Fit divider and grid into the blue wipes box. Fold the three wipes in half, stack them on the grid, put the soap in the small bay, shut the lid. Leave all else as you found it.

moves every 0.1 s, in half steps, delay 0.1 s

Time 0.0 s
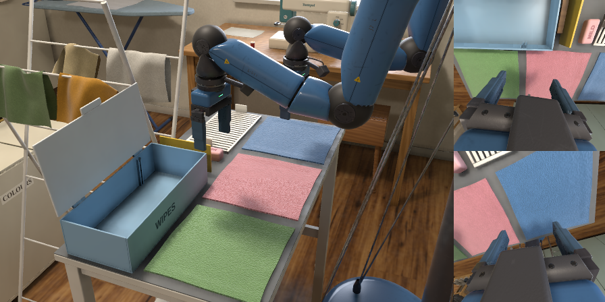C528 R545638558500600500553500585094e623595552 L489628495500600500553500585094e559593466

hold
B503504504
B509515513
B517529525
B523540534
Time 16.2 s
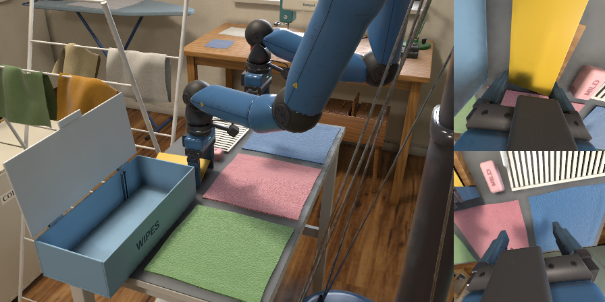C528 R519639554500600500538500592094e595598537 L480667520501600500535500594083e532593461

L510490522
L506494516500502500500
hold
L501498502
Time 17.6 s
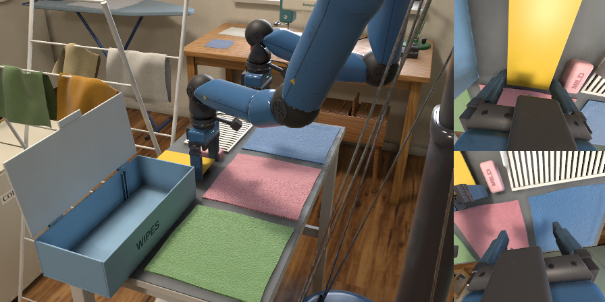C528 R519639554500600500538500592094e595598537 L482665525501600500538500592094e532591464

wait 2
L494502502500498500500
L486504504
L478504507
L472504509501498502500
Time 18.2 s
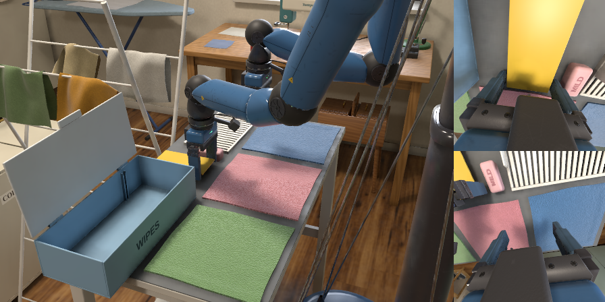C528 R519638554500600500538500592094e595598537 L479666525501600500538500593094e530590466

L476504507
L486502504
hold
L500500500
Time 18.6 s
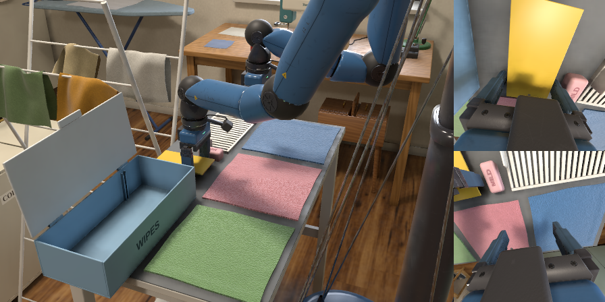C528 R519639554500600500538500592094e595598537 L476667527500600500537500593094e527589468

L500500500500500500460
L500500500500500500460
L500500500500500500460
hold
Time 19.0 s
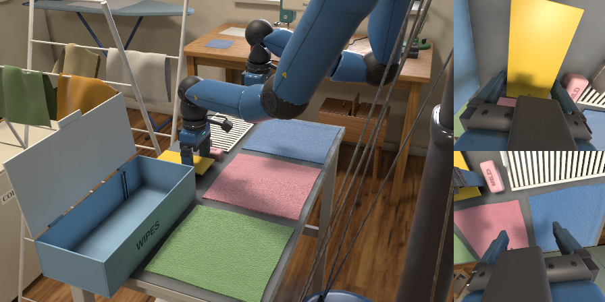C528 R519639554500600500538500592094e595598537 L476667527500600500537500593085e527589468

L500498500500500500460
L500498500500500500490
L500500500500500500490
L500500500500500500490
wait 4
L500488500
L501476502504500499500
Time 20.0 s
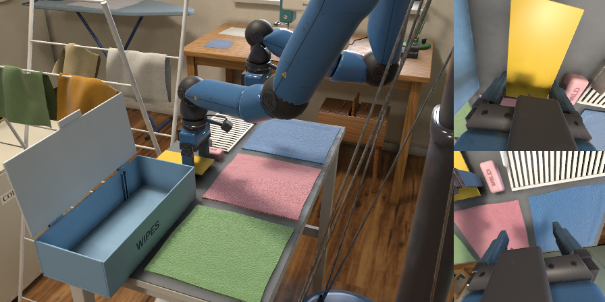C528 R519639554500600500538500592094e595598537 L476667527500600500537500593084e527589468

L502460503508500497500
L502446503511500495500
L502440503517500493500
L505444504523500492500
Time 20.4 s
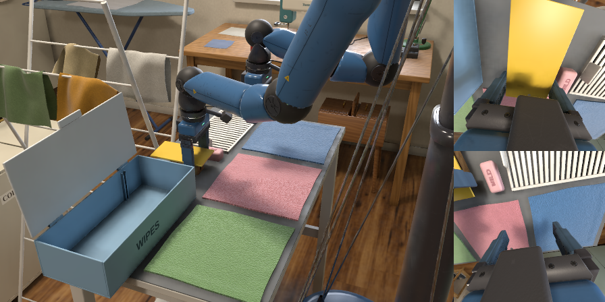C528 R519639554500600500538500592094e595598537 L476657528503600508537492593084e529591464

L508454504533500488500
L509462506542500484500
L511468505545500482500
R499498498 L511468505545500482500
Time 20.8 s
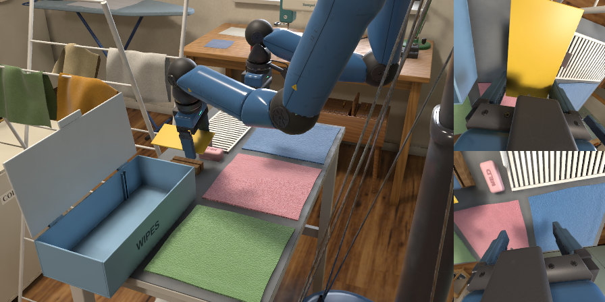C528 R519639554500600500538500592094e595598537 L478647529513593534534463586084e532594456

R491490497499500503500 L509468506547498483500
R477480494499500506462 L506472506545498484500
R459466489497502509500 L505476504542496487500
R444454485495502513500 L503478505540496488500
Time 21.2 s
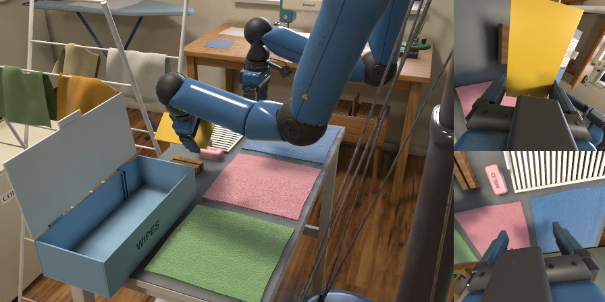C528 R515635553497600499538502592094e591598538 L480640530523574564527432568084e534595450

R437448482496502515500 L503482505535496488500
R437448482495500518500 L502484506534496489500
R436448483495500518500 L503488505533496488500
R437448482496500515500 L502488503531498489500
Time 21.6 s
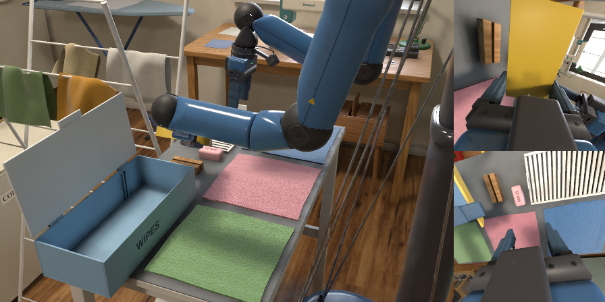C528 R501624549485599496538510592056e581597540 L480636531527551582518414548084e535596447

R439454478496502512500 L502488503531502489500
R441460473495500511500 L502486503528506488500
R443470466496500508500 L503488501525508490500
R445480462499500506500 L502490499522508493500
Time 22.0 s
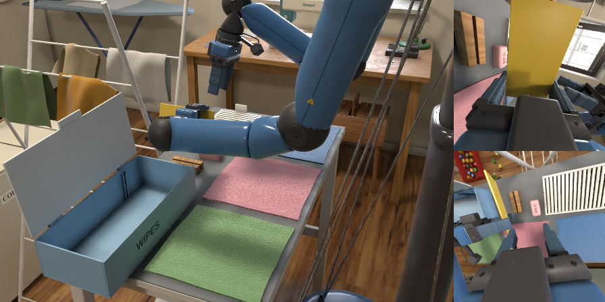C528 R488614544476597493538516591056e571595540 L481634532532529590510404527084e531595448

R450486459 L502492499514506493500
R459490460 L503494501508504494500
R470494470
R483496482
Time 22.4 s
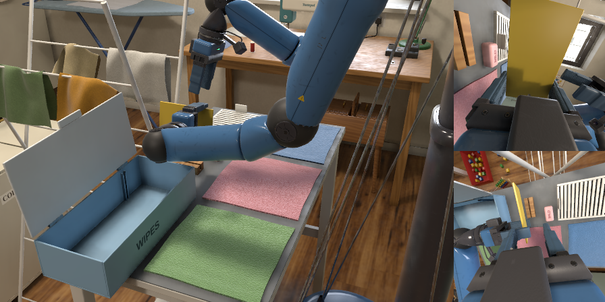C528 R477612535475596493537517591056e562592538 L481632532537518591506402516084e528594449

R493498493
L500500500501500502500
hold
hold
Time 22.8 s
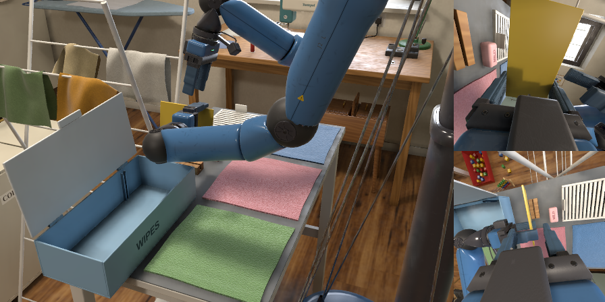C528 R475611533474596493537517591056e561592537 L481633532537517591507402516084e528594449

hold
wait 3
R503500501
hold
hold
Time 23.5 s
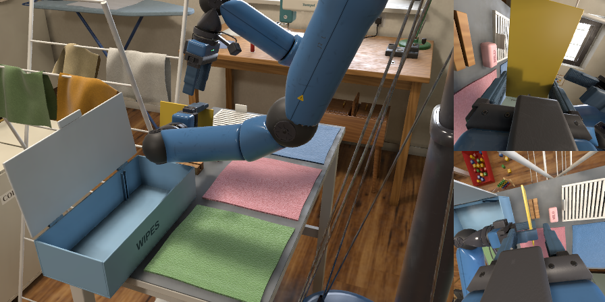C528 R476612533474596492537517591056e562592537 L481633532537518591507402516084e528594449

hold
R496506501497500495466
R491516501495498489500
R484530501493496483500
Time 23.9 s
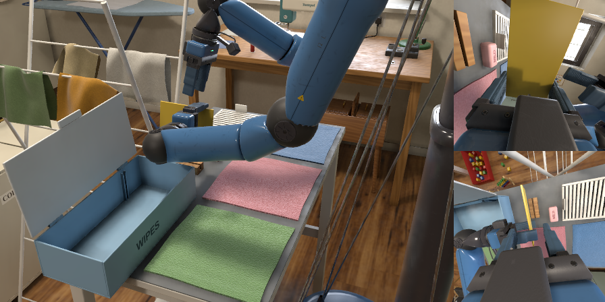C528 R475613534478597490538517591056e560591538 L481632531537518591507402516084e528594449

R477540501491496480500
R479550497490496482500
R485556496494496487500
R493556493
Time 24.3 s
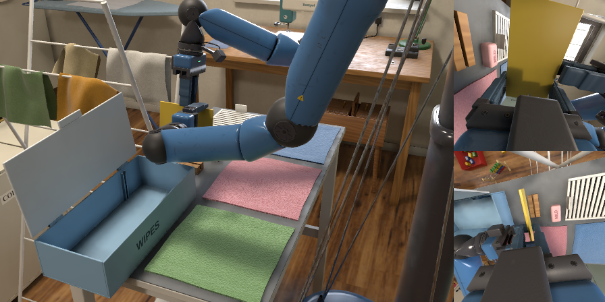C528 R470624533492598484537518591022e552588539 L481633532537518591507402516084e528594449

R497548492
R500534493
R499520496
R499510498 L500498500
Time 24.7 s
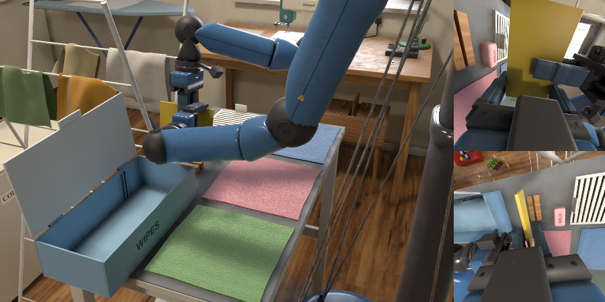C528 R470633532492598484537518591022e553588539 L481632531537518591507402516084e528594449

hold
hold
R502498499500500500478
hold
hold
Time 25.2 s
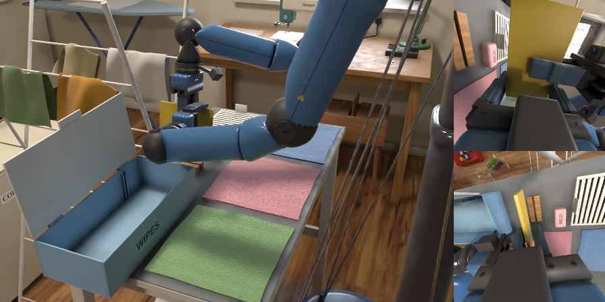C528 R470633532492598484537518591022e553588539 L481632532537518591507402516084e528594449

hold
hold
hold
R501500502
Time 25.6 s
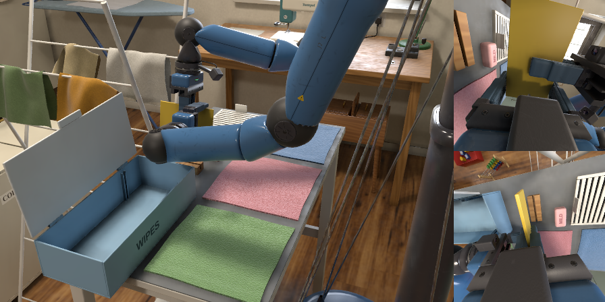C528 R470633532492598484537518591008e553588539 L481632532537518591507402516084e528594449

hold
hold
hold
L499500498500500500510
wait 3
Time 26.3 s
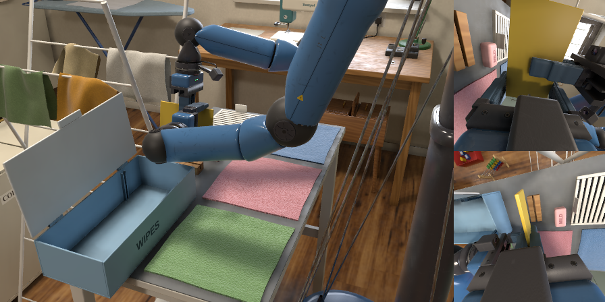C528 R470633532492598484537518591008e553588539 L481632532537518591507402516093e528594449

hold
hold
L500498493
L494496480
L486492461499500503500
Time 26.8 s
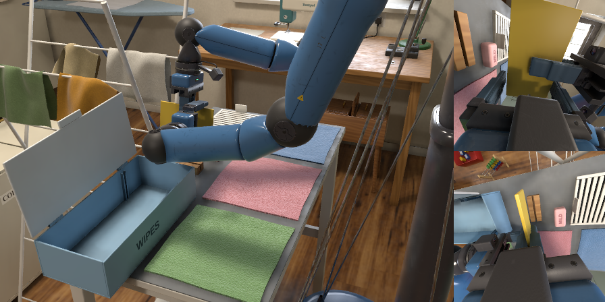C528 R470633532492598484537518591008e553588539 L481632530537518591507402516094e528594448

L478488442499500506500
L476488439496498515460
L481490447489498527460
L486492454486500533460
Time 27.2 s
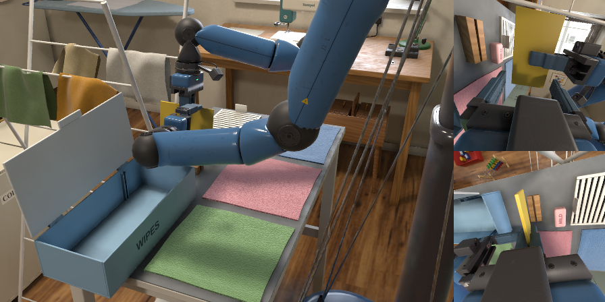C528 R470633532492598484537518591008e553588539 L476630518534523591516403519094e531595444

L488494457484502537500
L488494457482506538500
L488492457481510537460
L487494456481514537470
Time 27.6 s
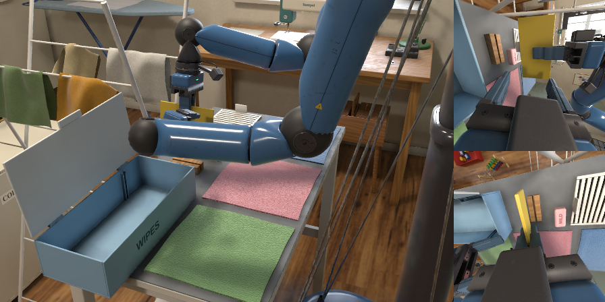C528 R470633532492598484537518591008e553588539 L473629508527544586543415530063e535596441

L489494455479520536500
L489494452477524534500
L488494450478526532500
L486500447476530533500
